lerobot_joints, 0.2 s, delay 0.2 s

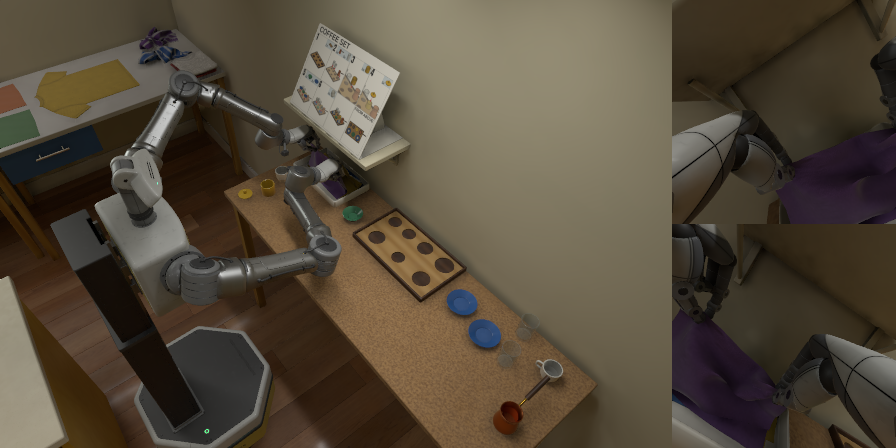R joints 69 23 -73 89 4 -74 91, 777 61 101, 50 7 -86, 87 0 50, 0, tips 17 40 135, 18 54 135, 7 48 68, -12 47 61. L joints 105 58 -115 95 -158 36 -68, 800 228 128, 50 -9 -86, -86 4 -50, 0, tips 17 -41 133, 19 -57 134, 7 -49 68, -11 -47 60. Torso joints 652. Base. Camera -72 -1060 1360, 41 54 -74, 79 -61 -1
{"right_j1.pos": 68.8, "right_j2.pos": 23.1, "right_j3.pos": -72.6, "right_j4.pos": 89.1, "right_j5.pos": 4.3, "right_j6.pos": -74.3, "right_j7.pos": 90.7, "right_grip.pos": 0, "right_thumb_x.pos": 16.7, "right_thumb_y.pos": 39.9, "right_thumb_z.pos": 135.3, "right_index_x.pos": 18.3, "right_index_y.pos": 54.2, "right_index_z.pos": 135.3, "right_middle_x.pos": 6.9, "right_middle_y.pos": 48.3, "right_middle_z.pos": 68.0, "right_ring_x.pos": -11.6, "right_ring_y.pos": 46.6, "right_ring_z.pos": 60.6, "left_j1.pos": 104.5, "left_j2.pos": 58.3, "left_j3.pos": -114.8, "left_j4.pos": 94.6, "left_j5.pos": -158.2, "left_j6.pos": 35.7, "left_j7.pos": -68.2, "left_grip.pos": 0, "left_thumb_x.pos": 17.1, "left_thumb_y.pos": -41.4, "left_thumb_z.pos": 133.0, "left_index_x.pos": 18.8, "left_index_y.pos": -56.7, "left_index_z.pos": 134.0, "left_middle_x.pos": 7.3, "left_middle_y.pos": -48.6, "left_middle_z.pos": 67.8, "left_ring_x.pos": -10.8, "left_ring_y.pos": -46.5, "left_ring_z.pos": 60.5, "t1.pos": 652.0, "forward.pos": 0.0, "left.pos": 0.0, "turn_left.pos": 0.0}

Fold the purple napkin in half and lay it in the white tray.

{"right_j1.pos": 69.3, "right_j2.pos": 23.4, "right_j3.pos": -72.3, "right_j4.pos": 90.1, "right_j5.pos": 4.8, "right_j6.pos": -75.4, "right_j7.pos": 90.0, "right_grip.pos": 0, "right_thumb_x.pos": 18.6, "right_thumb_y.pos": 59.4, "right_thumb_z.pos": 128.8, "right_index_x.pos": 20.9, "right_index_y.pos": 38.2, "right_index_z.pos": 129.1, "right_middle_x.pos": 6.9, "right_middle_y.pos": 47.9, "right_middle_z.pos": 68.5, "right_ring_x.pos": -11.1, "right_ring_y.pos": 46.1, "right_ring_z.pos": 60.8, "left_j1.pos": 107.5, "left_j2.pos": 59.9, "left_j3.pos": -116.1, "left_j4.pos": 98.1, "left_j5.pos": -156.6, "left_j6.pos": 37.3, "left_j7.pos": -68.2, "left_grip.pos": 0, "left_thumb_x.pos": 18.0, "left_thumb_y.pos": -52.4, "left_thumb_z.pos": 129.3, "left_index_x.pos": 20.1, "left_index_y.pos": -46.8, "left_index_z.pos": 129.8, "left_middle_x.pos": 7.3, "left_middle_y.pos": -48.5, "left_middle_z.pos": 68.2, "left_ring_x.pos": -10.8, "left_ring_y.pos": -46.2, "left_ring_z.pos": 61.0, "t1.pos": 650.9, "forward.pos": 0.0, "left.pos": 0.2, "turn_left.pos": 0.0}
